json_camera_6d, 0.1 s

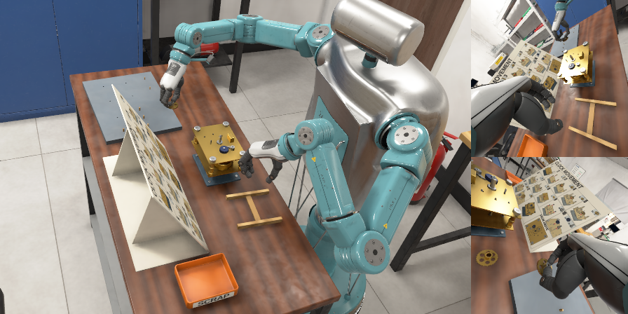R -205 -164 1522, -15 76 63, -45 51 -73, 0, tips 17 35 106, 19 56 108, 6 44 67. L 62 46 1229, -12 73 68, 92 34 -21, 36, tips 15 -21 124, 24 -72 125, 6 -72 125. Base. Camera 1892, 12 -72 -68
{"right": {"position": [-0.205, -0.164, 1.522], "rotation": [0.880, 0.393, -0.265, -0.449, 0.514, -0.731], "gripper": 0.000, "thumb": [0.017, 0.035, 0.106], "index": [0.019, 0.056, 0.108], "middle": [0.006, 0.044, 0.067]}, "left": {"position": [0.062, 0.046, 1.229], "rotation": [0.386, -0.596, 0.704, 0.915, 0.344, -0.210], "gripper": 0.036, "thumb": [0.015, -0.021, 0.124], "index": [0.024, -0.072, 0.125], "middle": [0.006, -0.072, 0.125]}, "base": [0.000, 0.000, 0.000]}

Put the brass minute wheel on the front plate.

{"right": {"position": [-0.174, -0.144, 1.483], "rotation": [0.882, 0.387, -0.271, -0.449, 0.507, -0.736], "gripper": 0.000, "thumb": [0.018, 0.038, 0.105], "index": [0.020, 0.053, 0.107], "middle": [0.006, 0.044, 0.066]}, "left": {"position": [0.062, 0.046, 1.229], "rotation": [0.386, -0.596, 0.704, 0.915, 0.344, -0.210], "gripper": 0.037, "thumb": [0.015, -0.021, 0.124], "index": [0.024, -0.072, 0.125], "middle": [0.006, -0.072, 0.125]}, "base": [0.000, 0.000, 0.000]}
